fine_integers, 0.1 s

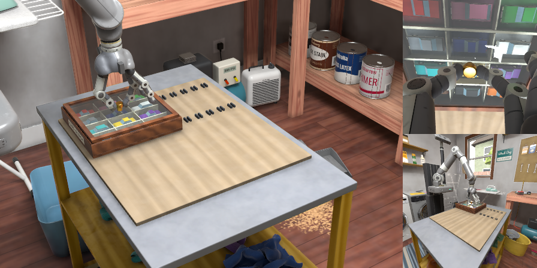R 507 146 95, 1 0 -100, 100 -1 1, 18, tips 0 -22 175, 30 95 176, 0 19 178, -30 94 176. Base. Camera -33 -1313 914, 42 74 -52, 86 -51 -4
50670,14607,9468,22307,22075,135,1759,0,-2187,17517,3035,9505,17647,0,1902,17758,-3034,9437,17587,0,0,0

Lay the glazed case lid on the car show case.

50651,14578,9040,22283,22050,146,269,0,-481,16858,3034,9468,17664,0,-825,16532,-3034,9445,17580,5,1,3
